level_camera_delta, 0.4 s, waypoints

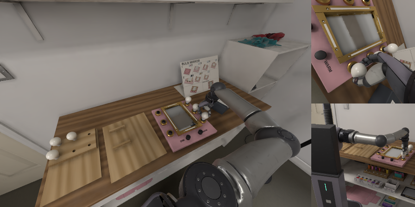R 319 510 442, 35 88 -33, -55 48 69, 39, tips 11 13 105, 20 65 105, 5 65 105, -8 35 49. Base. Head -40 43. Camera 600, 0 68 73, 100 0 0

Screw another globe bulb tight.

R501500500501622499485t503516497i499492499m500492498r500501498 B500500500
